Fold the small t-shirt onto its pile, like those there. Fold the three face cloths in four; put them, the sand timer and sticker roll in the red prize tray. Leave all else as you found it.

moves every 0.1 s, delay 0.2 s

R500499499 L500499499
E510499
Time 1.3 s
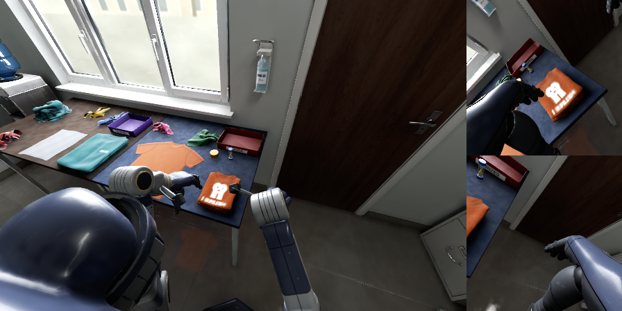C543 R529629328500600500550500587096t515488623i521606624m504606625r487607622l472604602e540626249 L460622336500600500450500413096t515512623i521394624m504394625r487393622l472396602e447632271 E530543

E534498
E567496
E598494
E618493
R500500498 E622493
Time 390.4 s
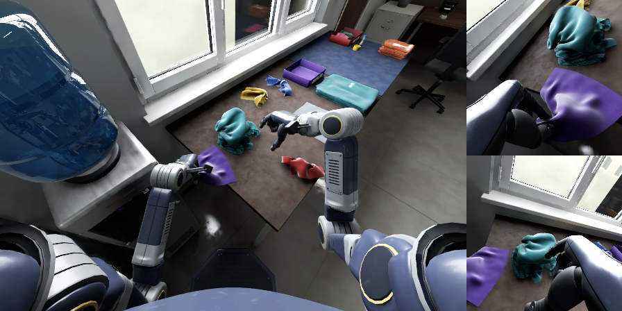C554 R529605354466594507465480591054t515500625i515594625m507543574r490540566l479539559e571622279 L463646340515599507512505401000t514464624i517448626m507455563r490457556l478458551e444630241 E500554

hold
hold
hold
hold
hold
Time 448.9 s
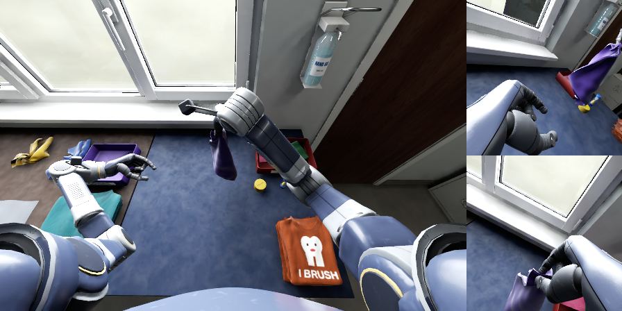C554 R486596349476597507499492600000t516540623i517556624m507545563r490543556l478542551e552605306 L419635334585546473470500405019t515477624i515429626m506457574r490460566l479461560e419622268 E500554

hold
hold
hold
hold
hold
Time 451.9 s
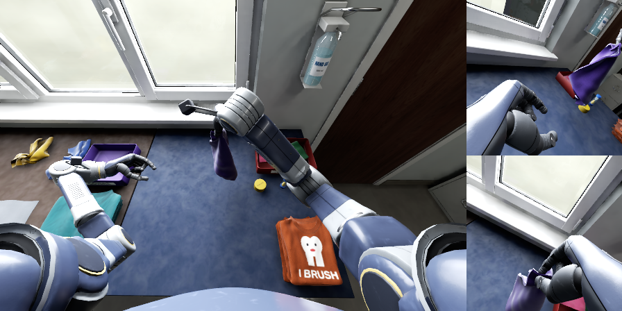C554 R486596349476597507499492600000t516540623i517556624m507545563r490543556l478542551e552605306 L419635334585546473470500405019t515477624i515429626m506457574r490460566l479461560e419622268 E500554

hold
R501499499500499500500
R501499499500496500500
R501499499501494500500
R501499499501492500500
R501499499501489500500
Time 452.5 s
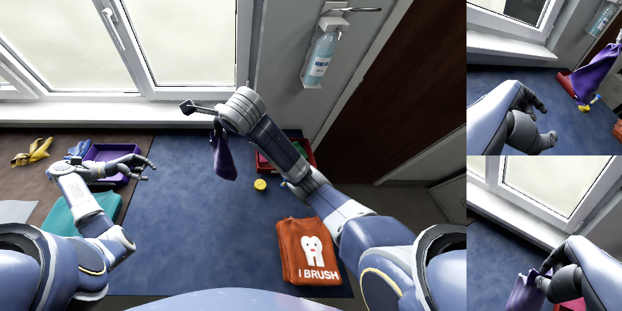C554 R486596349476597507495492600000t516540623i517556624m507545563r490543556l478542551e553605306 L419635334585546473470500405019t515477624i515429626m506457574r490460566l479461560e419622268 E500554

R501500499500487500500
R501500499500487500500
R501500498501487500500
R501499498501487500500
R501499499501487500500
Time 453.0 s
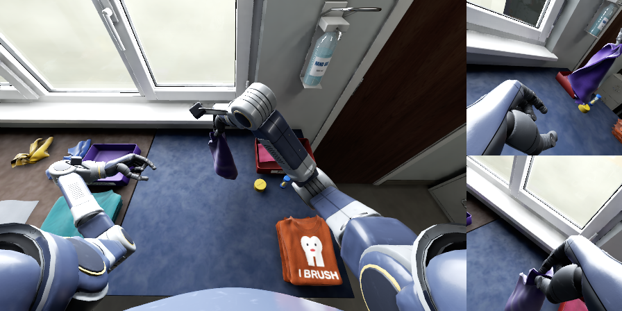C554 R486596349475597502474491596000t517540623i517556624m507545563r490543556l478542551e556606305 L419635334585546473470500405019t515477624i515429626m506457574r490460566l479461560e419622268 E500554

R501499499501487500500
R501500499500487500500
R500500499500486500500
R500499499501486500500
R501499499501487500500e507495503
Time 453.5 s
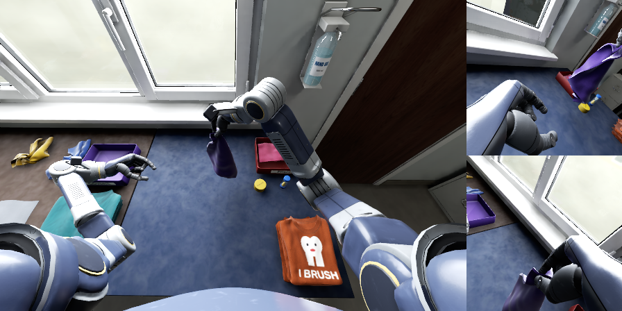C554 R485596349476597497450490586000t517540623i517556624m507545563r490543556l478542551e559606304 L419635334585546473470500405019t515477624i515429626m506457574r490460566l479461560e419622268 E500554

R501499498501487499500
R501499498501487500500
R500499498500487500500
R500500499500487500500
R500500499501487500500
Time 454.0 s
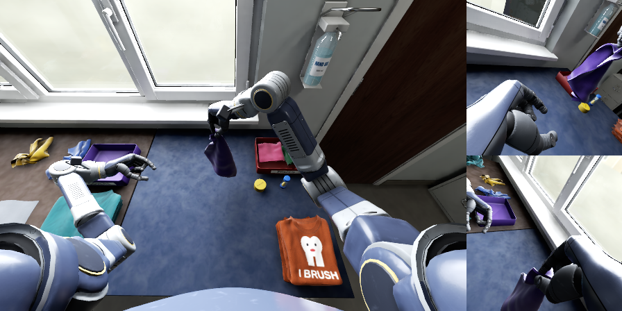C554 R485596348478597493430489571000t518540623i517556624m507545563r490543556l478542551e562604305 L419635334585546473470500405019t515477624i515429626m506457574r490460566l479461560e419622268 E500554

R501499499501487500500
R501499498501487500500
R500499498501487500500
R500499498502487500500
R500499498502486500500
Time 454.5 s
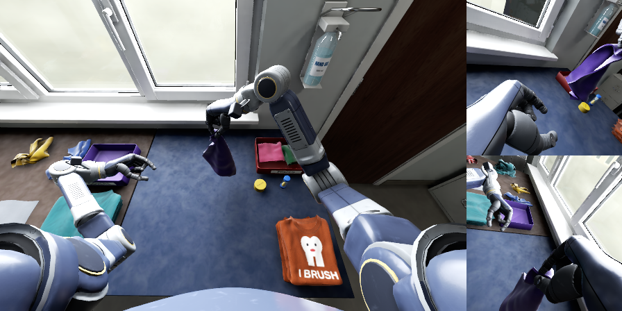C554 R485596348481597489415489551000t518540623i517556624m507545563r490543556l478542551e562602307 L419635334585546473470500405019t515477624i515429626m506457574r490460566l479461560e419622268 E500554

R500499498501486500500
R500499499501487500500
R501499499502487500500
R501499498502487501500
R500499498501487501500
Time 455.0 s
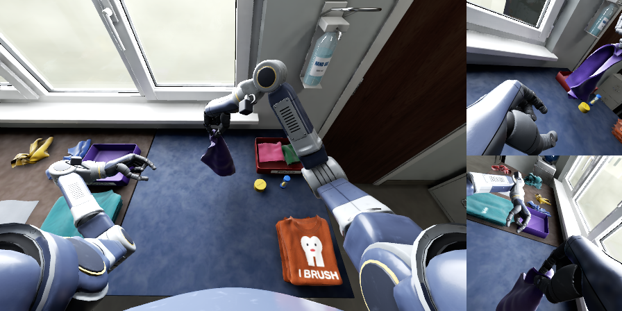C554 R484596348484598487405488527000t518540623i517555624m507545563r490543556l478542551e561599309 L419635334585546473470500405019t515477624i515429626m506457574r490460566l479461560e419622268 E500554

R500499498501487500500
R500500498502487500500
R500500498502487500500
R500499498501487500500
R500499498501487500500
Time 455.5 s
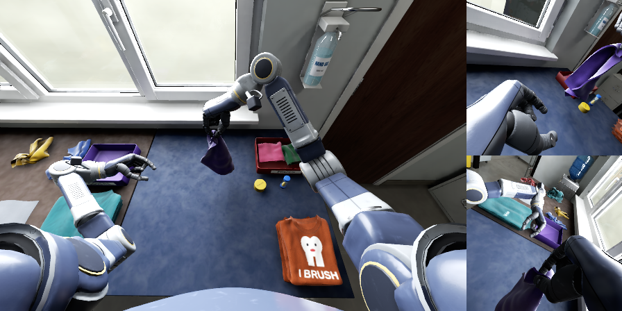C554 R484596347487598486401487502000t519540623i517555624m507545563r490543556l478542551e559596312 L419635334585546473470500405019t515477624i515429626m506457574r490460566l479461560e419622268 E500554

R501499499502487500500
R501499498502487500500
R500499498501487500500
R500500498501488500500
R500499498501491500500
